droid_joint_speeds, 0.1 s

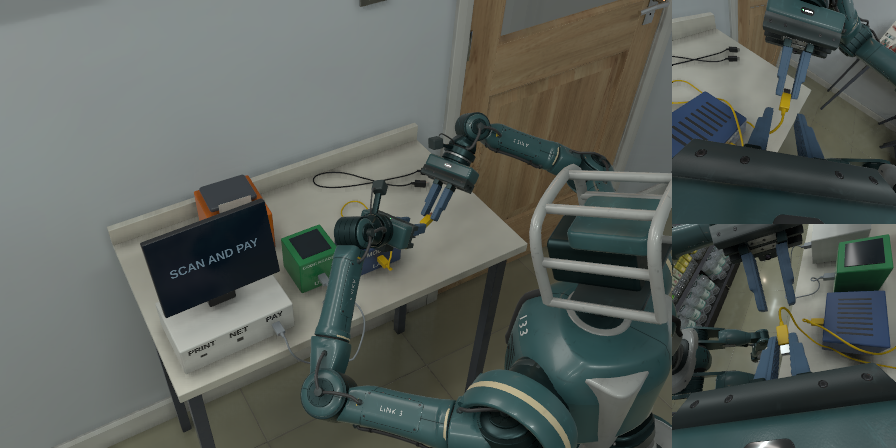R joints 77 58 -56 99 -54 82 -41, 448 -168 167, -4 76 -64, 99 -4 -12, 15. L joints 74 18 -55 92 -78 66 -21, 452 -104 178, -8 -86 -50, -99 3 12, 31. Torso joints 256. Base. Camera -106 821 1182, 47 -56 -68, -78 -63 -2

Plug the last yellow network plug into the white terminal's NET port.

[0.00, 0.00, 0.00, 0.00, 0.00, 0.00, -0.01, 1.00, -0.01, -0.10, -0.07, -0.04, -0.08, -0.07, 0.03, 0.72, 0.000, 0.000, 0.000, 0.00]
